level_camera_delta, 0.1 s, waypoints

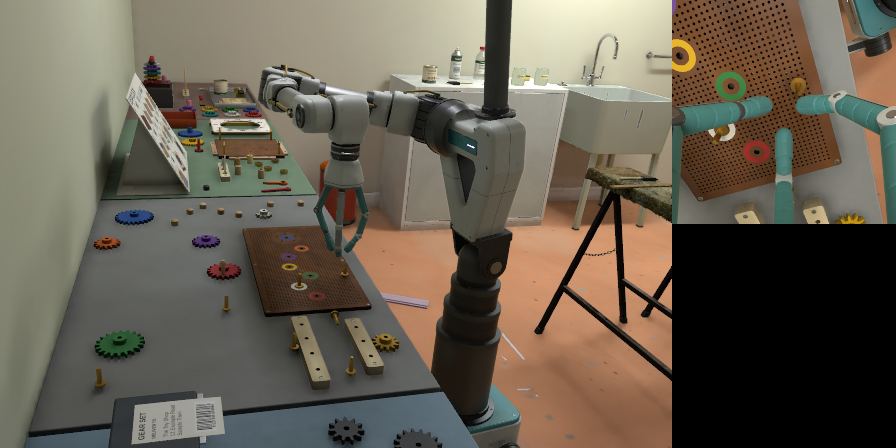R 39 541 1211, 1 100 -1, 82 -1 -57, 24, tips 0 -18 200, 16 9 199, -16 9 199. Base. Camera 625, 2 37 93, 100 -6 0

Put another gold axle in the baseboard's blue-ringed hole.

R517513508501500500501t500500500i501500500m500500500 B500500500
